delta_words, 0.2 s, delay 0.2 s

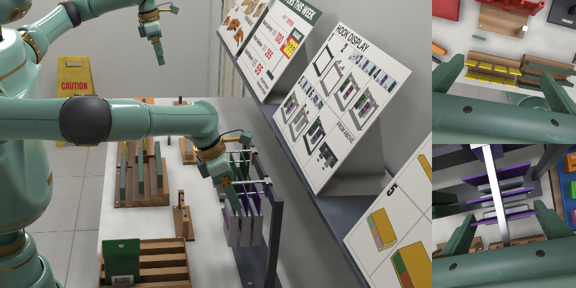R 66 639 1059, 42 91 6, 14 0 -99, 83. L -163 493 1684, 25 97 3, 14 0 -99, 110. Base. Camera 856, 2 43 90, 100 -4 0

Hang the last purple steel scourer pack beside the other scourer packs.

R up 1 open 10 L right 0
